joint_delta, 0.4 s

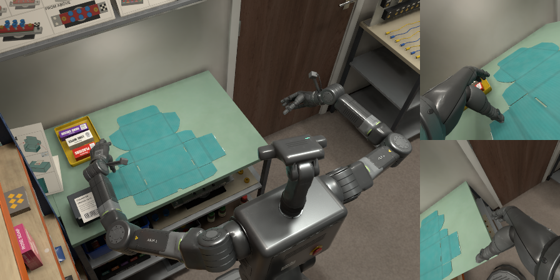R joints 26 74 -20 97 88 -55 73, 501 -386 1050, 23 79 -56, 74 -52 -43, 96, tips 15 -12 123, 21 106 124, 4 106 125, -13 107 122, -28 104 102. L joints 56 40 -50 53 90 -34 -23, 684 332 937, 29 -27 -92, -92 20 -34, 96, tips 15 12 123, 21 -106 124, 4 -106 125, -13 -107 122, -28 -104 102. Torso joints 359. Base. Camera -407 494 2360, 54 -31 -78, -48 -88 2

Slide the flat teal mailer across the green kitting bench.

R602299398408360522396500 L500501500502500500501500 B500500500
